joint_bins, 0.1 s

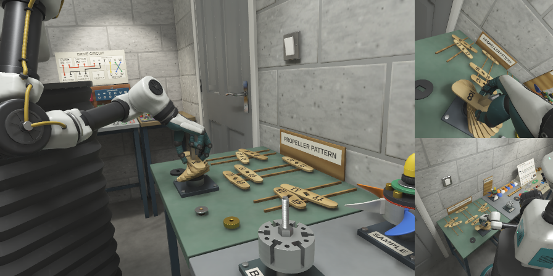R joints -29 11 126 -18 -69 48, 279 -327 92, 2 -1 -100, 79 -61 3, 32, tips 15 23 124, 24 70 126, 6 70 125, -10 42 56, -22 42 51. Torso joints 460. Base. Camera -326 -787 322, 81 54 -22, 54 -84 -7

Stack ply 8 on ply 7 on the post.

128 128 128 128 128 128 46 127 121 130 129 132 129 128 131 129 128 128 128 128 128 128 128 128 128 128
